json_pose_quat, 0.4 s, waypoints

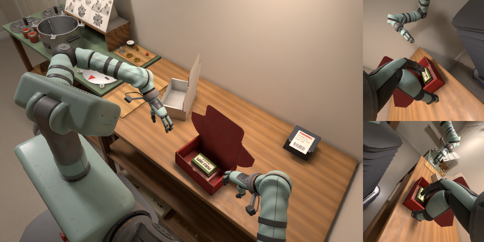R 384 -228 203, 1 8 -100, 9 99 8, 43, tips 12 11 104, 18 67 106, 3 67 105. L 387 143 203, 1 -9 -100, -8 99 -9, 66, tips 12 0 104, 18 -78 106, 3 -79 105. Base. Camera -45 -400 1005, 47 47 -75, 73 -68 4
{"right": {"position": [0.384, -0.228, 0.203], "rotation": [0.004, 0.047, 0.998, 0.042], "gripper": 0.043, "thumb": [0.012, 0.011, 0.104], "index": [0.018, 0.067, 0.106], "middle": [0.003, 0.067, 0.105]}, "left": {"position": [0.387, 0.143, 0.203], "rotation": [0.002, -0.040, 0.998, -0.043], "gripper": 0.066, "thumb": [0.012, 0.000, 0.104], "index": [0.018, -0.078, 0.106], "middle": [0.003, -0.079, 0.105]}, "base": [0.000, 0.000, 0.000]}

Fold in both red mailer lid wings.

{"right": {"position": [0.420, -0.212, 0.215], "rotation": [0.024, -0.091, 0.995, 0.033], "gripper": 0.044}, "left": {"position": [0.422, 0.128, 0.215], "rotation": [0.023, 0.093, 0.995, -0.033], "gripper": 0.048, "thumb": [0.013, -0.010, 0.104], "index": [0.018, -0.069, 0.106], "middle": [0.003, -0.068, 0.105]}}
